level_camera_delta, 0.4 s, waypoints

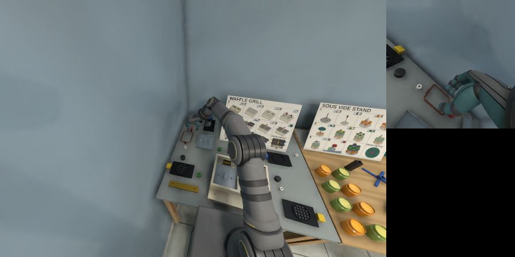R 1 556 546, 1 100 0, -96 0 29, 30, tips 13 18 105, 20 61 105, 6 61 105. Base. Camera 695, 0 71 70, 100 0 0

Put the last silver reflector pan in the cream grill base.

R581560511500500500499t500500500i500500500m500500500 B500500500
